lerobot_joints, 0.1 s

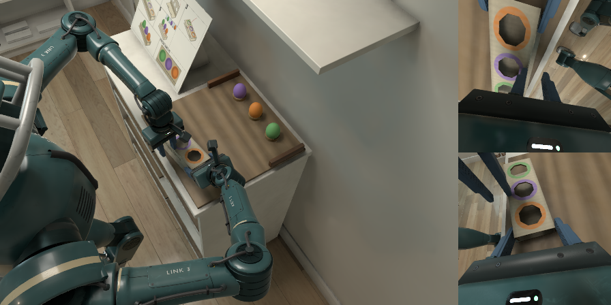R joints 84 24 -116 90 -43 23 -68, 444 58 36, -3 76 -65, 100 6 2, 78. L joints 87 42 -103 118 -100 78 -3, 379 140 62, 1 0 -100, -99 -17 -1, 30. Torso joints 378. Base. Camera 205 -461 984, 30 45 -84, 85 -52 2
{"right_j1.pos": 84.1, "right_j2.pos": 23.9, "right_j3.pos": -116.3, "right_j4.pos": 90.0, "right_j5.pos": -43.3, "right_j6.pos": 22.6, "right_j7.pos": -67.8, "right_grip.pos": 71, "left_j1.pos": 86.6, "left_j2.pos": 41.9, "left_j3.pos": -102.6, "left_j4.pos": 117.7, "left_j5.pos": -99.7, "left_j6.pos": 77.8, "left_j7.pos": -3.2, "left_grip.pos": 27, "t1.pos": 378.1, "forward.pos": 0.0, "left.pos": 0.0, "turn_left.pos": 0.0}

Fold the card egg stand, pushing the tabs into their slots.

{"right_j1.pos": 82.7, "right_j2.pos": 23.5, "right_j3.pos": -114.5, "right_j4.pos": 88.0, "right_j5.pos": -42.8, "right_j6.pos": 26.2, "right_j7.pos": -70.0, "right_grip.pos": 69, "left_j1.pos": 85.9, "left_j2.pos": 41.9, "left_j3.pos": -103.0, "left_j4.pos": 117.3, "left_j5.pos": -100.2, "left_j6.pos": 77.1, "left_j7.pos": -3.6, "left_grip.pos": 27, "t1.pos": 377.8, "forward.pos": -0.1, "left.pos": 0.0, "turn_left.pos": 0.0}
